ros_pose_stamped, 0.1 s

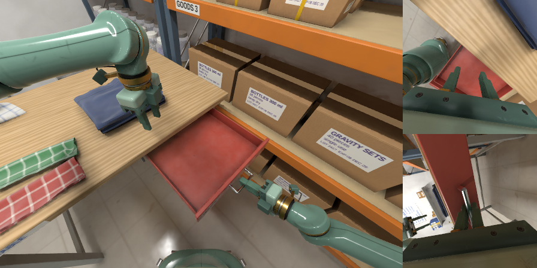R 384 -151 722, 65 66 -37, -26 -26 -93, 10. L 497 146 927, -1 0 -100, 95 -31 -1, 44. Base. Head 0 52. Camera 193 0 1248, 61 0 -79, 0 -100 0
right_pose: {position: {x: 0.3837, y: -0.1511, z: 0.7216}, orientation: {x: -0.765, y: 0.316, z: -0.212, w: 0.519}}
right_gripper: {position: 0.0098}
left_pose: {position: {x: 0.4971, y: 0.1455, z: 0.9267}, orientation: {x: -0.811, y: -0.586, z: 0.004, w: 0.002}}
left_gripper: {position: 0.0439}
base: {forward: 0.0000, left: 0.0000, turn_left: 0.000}
head: {pan: 0.000, tilt: 0.909}

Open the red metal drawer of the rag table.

right_pose: {position: {x: 0.3746, y: -0.1601, z: 0.7212}, orientation: {x: -0.766, y: 0.317, z: -0.214, w: 0.517}}
right_gripper: {position: 0.0066}
left_pose: {position: {x: 0.4969, y: 0.1452, z: 0.9268}, orientation: {x: -0.810, y: -0.586, z: 0.003, w: 0.002}}
base: {forward: 0.0001, left: 0.0000, turn_left: 0.000}
head: {pan: -0.002, tilt: 0.909}
